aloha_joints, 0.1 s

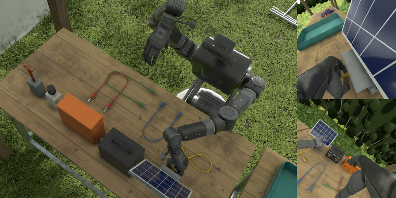R joints 167 22 -84 49 -82 115 -150, 465 -191 453, 0 0 -100, 100 0 0, 96, tips 15 -12 123, 21 106 124, 4 106 125, -13 107 122, -28 104 102. L joints 121 -2 -98 33 75 -102 126, 731 107 47, 26 -17 -95, -1 -99 17, 1, tips 14 -35 106, 18 -58 109, 6 -45 62, -10 -43 56, -22 -42 51. Torso joints 107. Base. Camera 1236 211 1527, -45 -25 -86, -57 82 6
[2.119, -0.037, -1.718, 0.574, 1.308, -1.774, 2.192, 0.01, 0.014, -0.035, 0.106, 0.018, -0.058, 0.109, 0.006, -0.045, 0.062, -0.010, -0.043, 0.056, -0.022, -0.042, 0.051, 2.922, 0.384, -1.465, 0.862, -1.435, 2.012, -2.611, 1.00, 0.015, -0.012, 0.123, 0.021, 0.106, 0.124, 0.004, 0.106, 0.125, -0.013, 0.107, 0.122, -0.028, 0.104, 0.102, 0.107, 0.000, 0.000, 0.000]

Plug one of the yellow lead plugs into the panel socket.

[2.117, -0.052, -1.719, 0.541, 1.303, -1.760, 2.169, 0.00, 0.020, -0.057, 0.091, 0.025, -0.034, 0.089, 0.006, -0.046, 0.062, -0.010, -0.044, 0.055, -0.022, -0.042, 0.051, 2.920, 0.383, -1.466, 0.860, -1.436, 2.011, -2.613, 1.00, 0.015, -0.012, 0.123, 0.021, 0.106, 0.124, 0.004, 0.106, 0.125, -0.013, 0.107, 0.122, -0.028, 0.104, 0.102, 0.107, 0.000, 0.000, 0.000]
